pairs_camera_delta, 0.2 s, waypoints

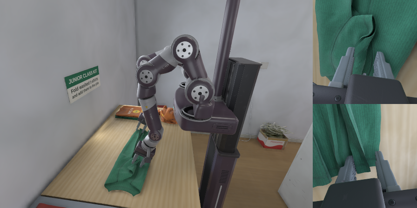R -118 187 1102, -41 83 37, -90 -43 -5, 35. L -99 309 797, -44 79 43, 89 45 8, 35. Base. Camera 647, 2 -91 -40

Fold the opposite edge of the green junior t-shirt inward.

R: position x=+14 y=+1 z=-1 rotation rx=-0.3 ry=+1.7 rz=-4.0 | L: position x=+15 y=+1 z=-3 rotation rx=-0.7 ry=+1.7 rz=-3.8
